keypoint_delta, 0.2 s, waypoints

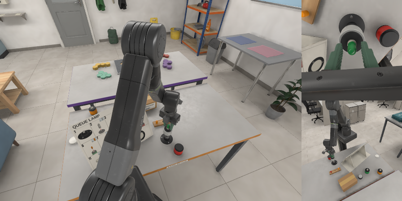R 105 690 512, 0 100 0, 78 0 -62, 34. Base. Head -31 43. Camera 835, 0 68 73, 100 0 0

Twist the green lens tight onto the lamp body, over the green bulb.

R500477500465500522533499479 B500500500
